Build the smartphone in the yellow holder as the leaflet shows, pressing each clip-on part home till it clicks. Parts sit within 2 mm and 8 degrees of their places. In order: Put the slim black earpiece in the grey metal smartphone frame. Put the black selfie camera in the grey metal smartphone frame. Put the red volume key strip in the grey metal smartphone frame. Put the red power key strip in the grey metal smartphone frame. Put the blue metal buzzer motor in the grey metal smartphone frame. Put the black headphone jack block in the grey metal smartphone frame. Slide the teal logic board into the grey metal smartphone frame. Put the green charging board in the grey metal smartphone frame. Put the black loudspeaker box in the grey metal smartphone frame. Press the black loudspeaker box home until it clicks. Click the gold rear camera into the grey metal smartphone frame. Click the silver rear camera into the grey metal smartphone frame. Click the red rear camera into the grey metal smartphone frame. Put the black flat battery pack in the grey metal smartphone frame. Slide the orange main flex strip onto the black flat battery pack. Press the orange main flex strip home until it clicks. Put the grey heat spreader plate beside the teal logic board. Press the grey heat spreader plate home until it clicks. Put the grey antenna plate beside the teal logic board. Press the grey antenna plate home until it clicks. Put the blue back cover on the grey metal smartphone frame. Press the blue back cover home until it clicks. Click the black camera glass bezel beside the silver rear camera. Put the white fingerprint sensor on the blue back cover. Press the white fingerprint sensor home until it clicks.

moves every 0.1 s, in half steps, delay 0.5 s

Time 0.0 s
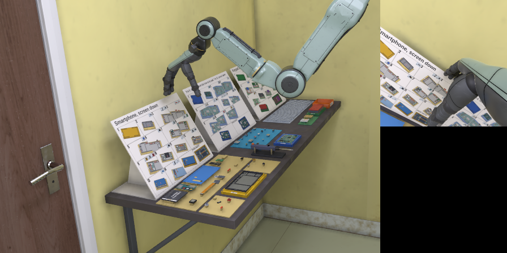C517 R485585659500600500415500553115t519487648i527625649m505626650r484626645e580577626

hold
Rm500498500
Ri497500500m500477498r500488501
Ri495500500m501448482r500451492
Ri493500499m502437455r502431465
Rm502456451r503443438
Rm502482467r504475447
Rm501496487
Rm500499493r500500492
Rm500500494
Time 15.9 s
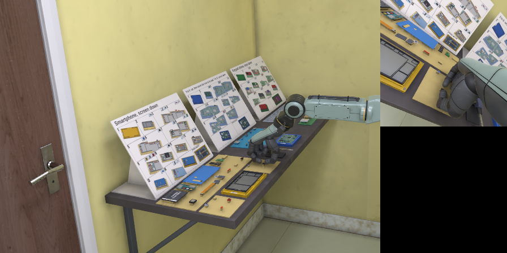C517 R557657640501600500419500559002t522541629i524572631m508552589r487549580e663594594

Rt500502497i500497497m500500498r500500498
Rt501503497i501496497m500500496r500500496
Rt501504498
Rm500500496r500500497
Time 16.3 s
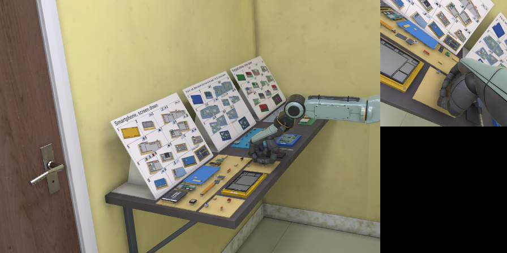C517 R557657640501600501419500559000t522546629i525567632m508552589r487549580e663594594

Rm500500496r500500497
Ri500496498m500500496r500500497
Rm500500496r500501497
Rm500500496r500501497
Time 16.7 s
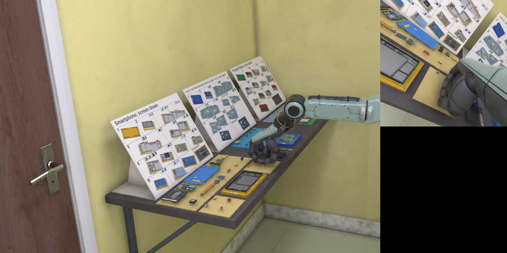C517 R557657640501600500419500559000t522545628i525566631m508552586r487549577e663594594

R497492497
R493484490m500501498r500501497
R481482472
R467486453
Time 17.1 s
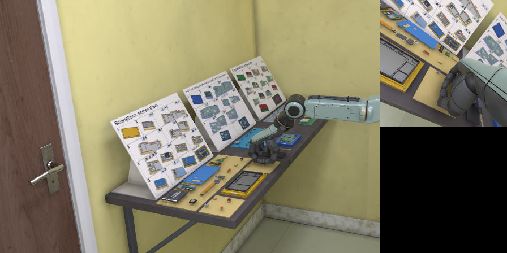C517 R557657640501600500419500559000t522545629i525566631m508553581r487549573e663594594

R456488436
R446492424
R442494417
R441496415
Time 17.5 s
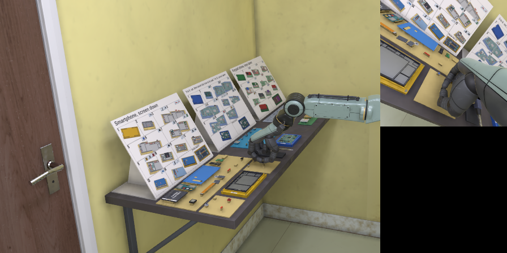C517 R556655639501600501419500559000t522545629i525566631m508553578r486550569e663594594

R441498413
R441500415
R445500420
R449502426498498501500
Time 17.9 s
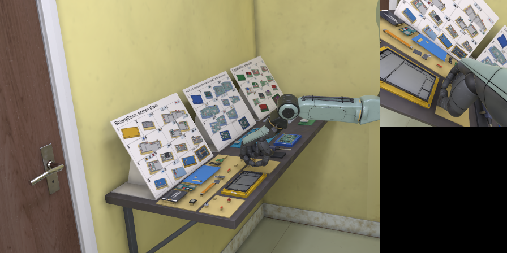C517 R545652624501600501419500559000t522545629i525566631m508554577r486551568e659594598

R456504438
R467506451
R478506467
R486506481
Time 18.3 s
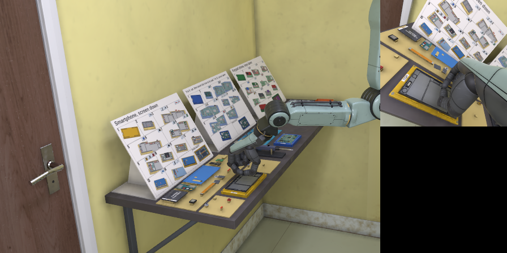C517 R532652605501600501420500559000t522545629i525566631m508554577r486551568e646595599

R493504492
hold
R502500499
hold
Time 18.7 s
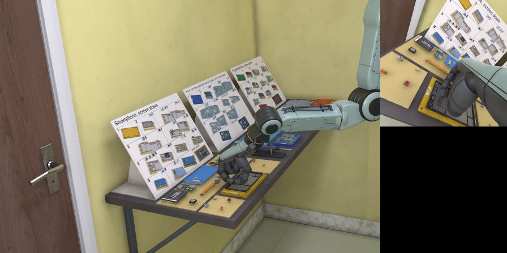C517 R524653592501600501419500559000t522545629i525566631m508554577r486551568e635594597

hold
R500504500
R498508501500498500500
R498506501
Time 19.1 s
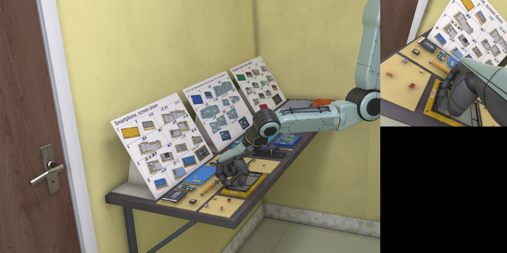C517 R522654591500600501419500559000t522545629i525566631m508554577r486551568e633594596

R500504500
hold
R500502500
hold
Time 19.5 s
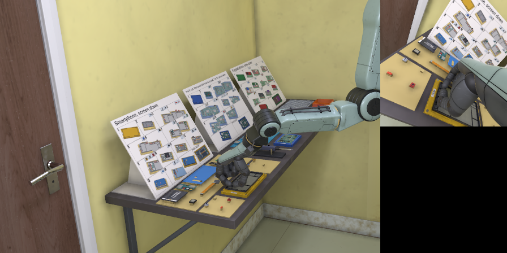C517 R522654590501600501419500559000t522545629i525566631m508554577r486551568e633594596

hold
Rt500503498i500497498r500501500
Rt500501500i500499500r500501500
Rt500499500i500501500r500499500
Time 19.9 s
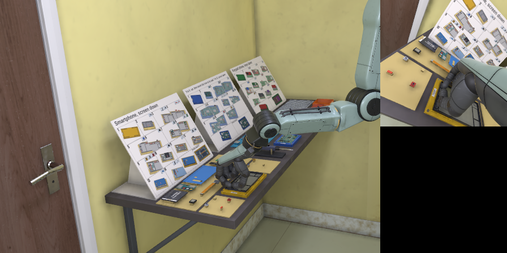C517 R522655590500600501418500558000t522545629i525566631m508554577r486551568e633594596

Rr500499500
Rt500498500i500502500
Rt500498500i499504500m500499505r500499505
Rm500499508r500499506
Ri500502500m500499509r500499507
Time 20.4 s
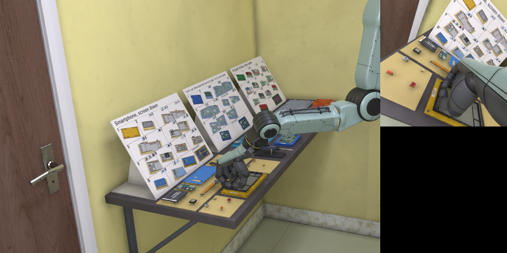C517 R522655591500600501419500558000t522545629i525566631m508554577r486551568e633594596

Rr500499506
hold
Rm500500502
hold
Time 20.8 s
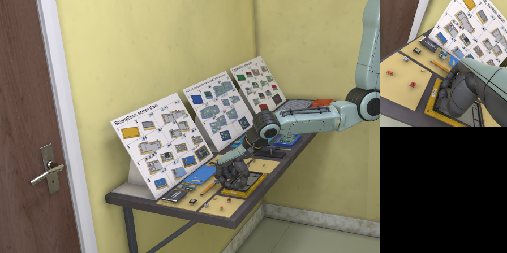C517 R522655590500600501419500558000t522543629i524570631m508553580r487549571e633594596

hold
R501492502t500501499i500498499r500500501
R500482508t500503498i500496498m500500498r500500499
R501478525t500501500i500499500m500501501r500500501
R501480546t500502499i500498499m500500499r500500499
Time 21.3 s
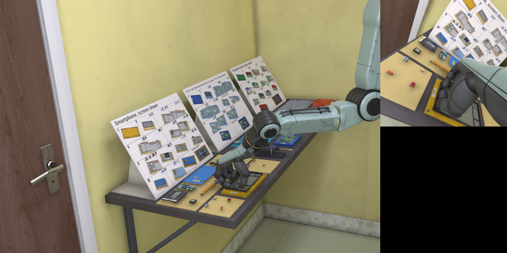C517 R522655591500600501419500558000t522542629i524571631m508552588r487548579e633594596

R501484566t500500501i500501501m500500502r500500501
R501488581
R502492589501502502500t500499501
R502496591
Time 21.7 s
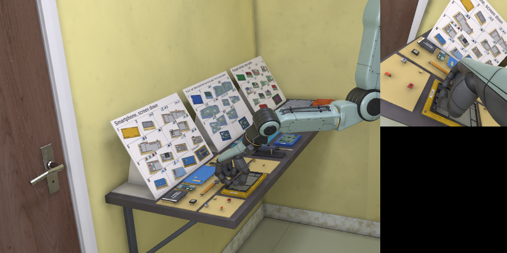C517 R522653592500600501418500558000t522544627i525568630m508552588r487548578e633594596

R503498587500502500500
R502502577
R502504562
R502506549
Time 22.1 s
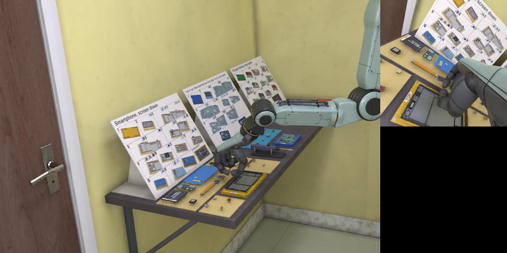C517 R522650607500600500419500558000t522544628i525569631m508552590r487548579e635594598

R501506533
R500506521
R501506510
hold
